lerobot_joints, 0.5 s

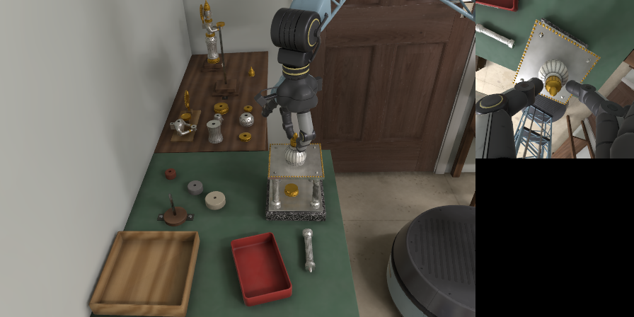R joints 12 59 76 92 122 -77 -54, 659 375 219, 0 -1 -100, 60 -80 0, 35, tips 0 -30 176, 30 124 157, 0 28 178, -30 122 159. Torso joints 511. Camera 512 1175 808, 28 -73 -62, -95 -30 -8
{"j1.pos": 11.8, "j2.pos": 58.9, "j3.pos": 76.0, "j4.pos": 92.5, "j5.pos": 121.6, "j6.pos": -77.1, "j7.pos": -53.7, "grip.pos": 23, "thumb_x.pos": 0.0, "thumb_y.pos": -30.3, "thumb_z.pos": 175.5, "index_x.pos": 30.3, "index_y.pos": 124.0, "index_z.pos": 157.4, "middle_x.pos": 0.0, "middle_y.pos": 27.7, "middle_z.pos": 177.7, "ring_x.pos": -30.3, "ring_y.pos": 122.2, "ring_z.pos": 159.3, "t1.pos": 511.0}

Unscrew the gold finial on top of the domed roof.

{"j1.pos": 9.7, "j2.pos": 52.4, "j3.pos": 68.1, "j4.pos": 93.0, "j5.pos": 128.8, "j6.pos": -70.9, "j7.pos": -6.2, "grip.pos": 23, "thumb_x.pos": 0.0, "thumb_y.pos": -30.3, "thumb_z.pos": 175.4, "index_x.pos": 30.3, "index_y.pos": 124.3, "index_z.pos": 157.2, "middle_x.pos": 0.0, "middle_y.pos": 28.0, "middle_z.pos": 177.8, "ring_x.pos": -30.3, "ring_y.pos": 125.2, "ring_z.pos": 156.3, "t1.pos": 511.0}
